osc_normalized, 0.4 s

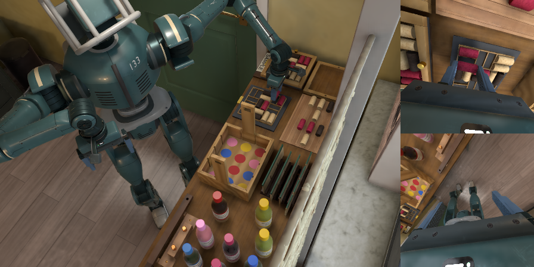R 333 -115 352, 0 0 -100, 0 -100 0, 110. L 170 545 60, 2 -6 -100, 58 -81 6, 44. Base. Camera 968 6 1221, -55 13 -82, 42 90 -13

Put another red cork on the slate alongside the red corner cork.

[0.000, 0.000, 0.000, 0.000, 0.000, 0.000, -1.00, 0.000, 0.000, -0.050, 0.000, 0.000, 0.000, 0.32, 0.000, 0.000, 0.000]
